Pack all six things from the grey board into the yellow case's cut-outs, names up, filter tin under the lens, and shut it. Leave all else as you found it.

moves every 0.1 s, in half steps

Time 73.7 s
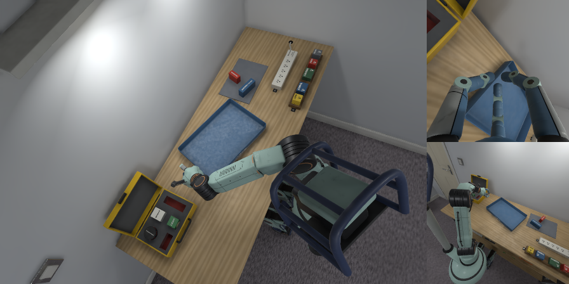C563 R430762344448569551534462586015t500485647i513507646m487508647e542684328

R441502401499470502500
R440504403499470502500
R441504404500472500500
R448508415500478500500
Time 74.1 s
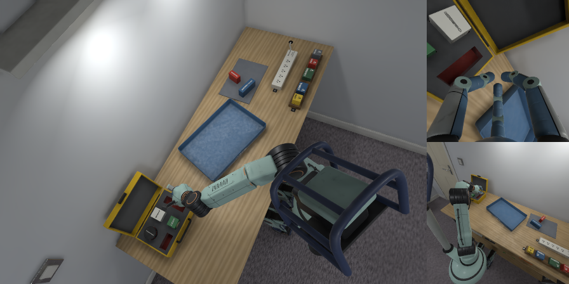C563 R418763322439569539515462591015t500485647i513507646m487508647e534688322

R457514432499484502500
R474526459499488502500
R489534481
R498524496
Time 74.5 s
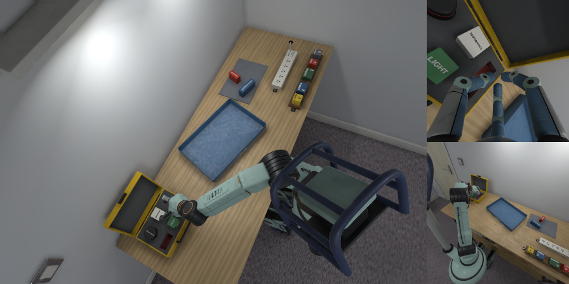C563 R413769314437569535509462592015t500485647i513507646m487508647e528692319

hold
hold
R499500502
hold
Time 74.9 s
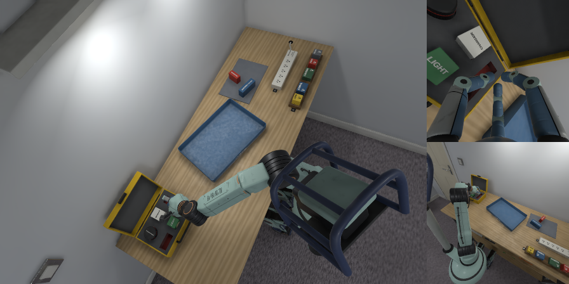C563 R413769314436569535509462592015t500485647i513507646m487508647e528692319

hold
hold
R511498524499500502500t500488500i510506500m489506500
R524496553500500503500t500476500i521512500m479512500
R537494579502500504500t500466500i529517500m470517500
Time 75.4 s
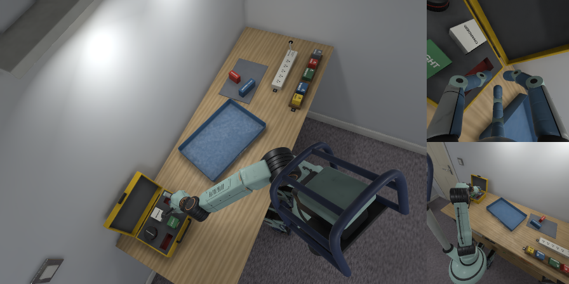C563 R415769319436568534510462592033t500474647i521512647m479512647e531690321

R545494598502502504500t500463500i534520500m466519500
R550496607502502504500t500461500i535520500m465520500
R553496609503500505500t500468499i531518499m469518499
R556496609505500504500t500480499
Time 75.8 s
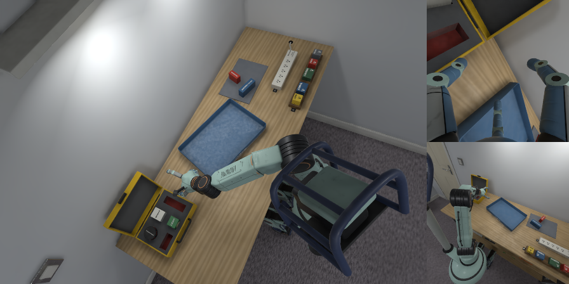C563 R425767342433565536511461591127t500427648i561535648m438535648e542684329

R556496609504502501500
R556498609503506500500t500497500
R557498608503506500500
R559498609503508500500
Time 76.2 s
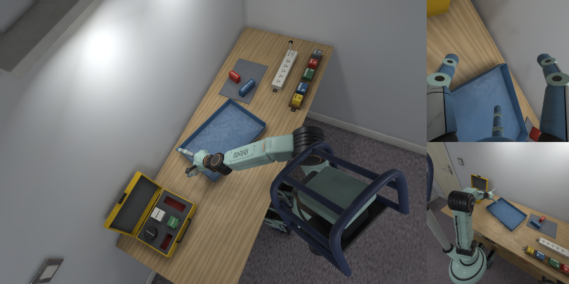C563 R438767367433563539514459590142t500418647i571541646m429541646e552681333

R558500606500510500500
R558502606500512500500
R558502606500514500500
R561502606498514499500
